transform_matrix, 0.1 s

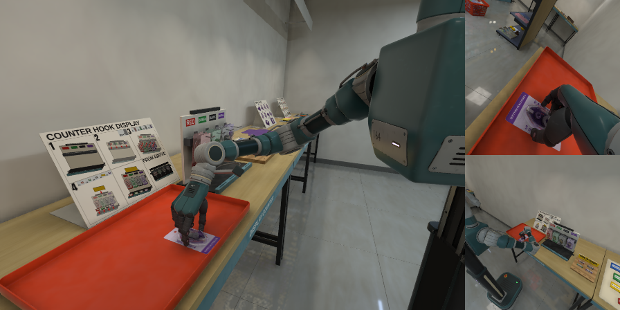R 496 -46 20, 0 0 -100, 27 96 0, 33, tips 15 14 124, 15 80 125, 6 44 74, -10 40 66, -21 39 60. Base. Camera 303 456 400, 17 -94 -28, -98 -19 2
matrix: -0.963 0.269 0.000 0.496 0.269 0.963 0.002 -0.046 0.001 0.002 -1.000 0.020; gripper: 0.033; thumb: 0.015 0.014 0.124; index: 0.015 0.080 0.125; middle: 0.006 0.044 0.074; ring: -0.010 0.040 0.066; little: -0.021 0.039 0.060
base: 0.000 0.000 0.000

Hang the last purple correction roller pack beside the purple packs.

matrix: -0.963 0.269 0.001 0.496 0.269 0.963 0.002 -0.046 0.000 0.002 -1.000 0.020; gripper: 0.028; thumb: 0.015 0.018 0.124; index: 0.015 0.076 0.125; middle: 0.006 0.043 0.073
